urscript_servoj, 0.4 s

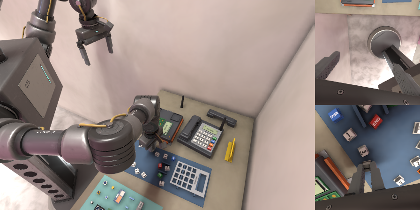R joints 97 23 -114 94 -69 5 33, 541 -190 36, 0 0 -100, -78 -62 0, 13. L joints 148 12 -104 112 -65 52 145, 376 70 394, 0 0 -100, -76 -65 0, 110. Torso joints 744. Base. Camera 495 -614 754, 12 69 -71, 98 -19 -1
servoj([1.6990, 0.3963, -1.9872, 1.6490, -1.1963, 0.0921, 0.5710]) # right
rq_move(224) # right
servoj([2.5872, 0.2174, -1.8108, 1.9489, -1.1404, 0.9141, 2.5258]) # left
rq_move(0) # left
set_torso([0.744])
set_base([0.000, 0.000, 0.0000])

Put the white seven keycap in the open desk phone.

servoj([1.7533, 0.1926, -1.9799, 1.4081, -1.2342, 0.3283, 1.0946]) # right
rq_move(229) # right
servoj([2.5884, 0.2185, -1.8129, 1.9465, -1.1417, 0.9161, 2.5211]) # left
set_torso([0.743])
set_base([0.000, 0.000, 0.0002])
